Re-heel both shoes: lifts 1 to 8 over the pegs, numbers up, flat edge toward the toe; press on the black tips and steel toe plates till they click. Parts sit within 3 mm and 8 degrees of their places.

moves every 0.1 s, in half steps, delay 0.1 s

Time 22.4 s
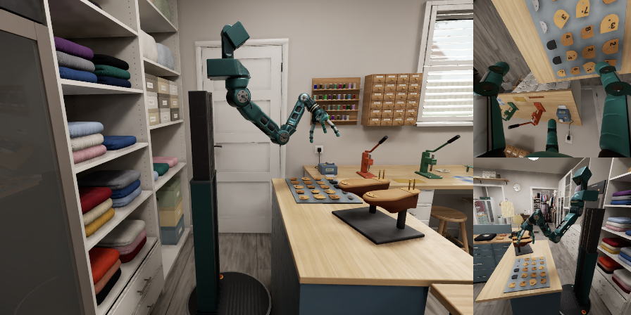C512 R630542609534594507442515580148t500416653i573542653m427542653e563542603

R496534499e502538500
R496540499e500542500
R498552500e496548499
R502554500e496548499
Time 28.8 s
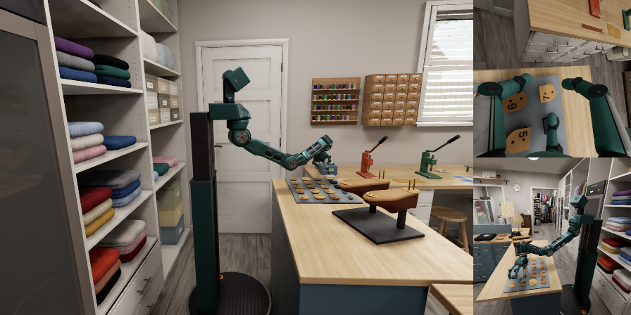C512 R647600647546579541578487438075t500454653i524514653m445532652e576578597

R446506504511528568500
R441500505508526570500
R438494502507524569500
R436484502506520571500
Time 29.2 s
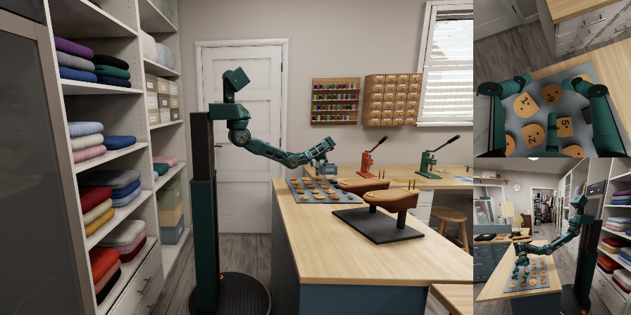C512 R634601648511590541560527425074t500454653i524514653m445532652e578576596

R436480502505518569500
R443490499502514562500
R453510499500508551500
R473538500501504531500
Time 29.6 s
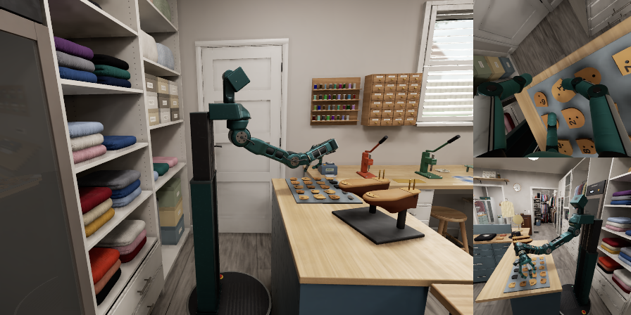C512 R621598648474586544532551420074t500454653i524514653m445532652e579574594

R490560500
R498546500
R500518498
hold
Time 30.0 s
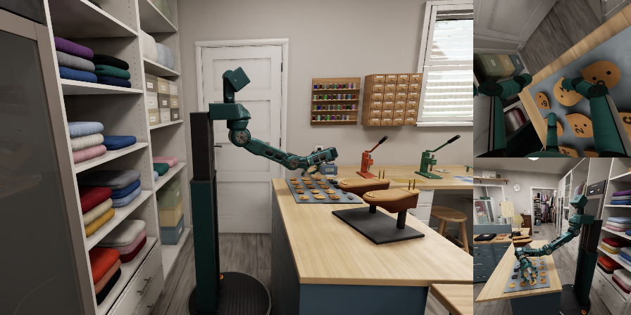C512 R618607648467583545526554420074t500454653i524514653m445532652e578577593

hold
R500524502
R500546502
R500548502
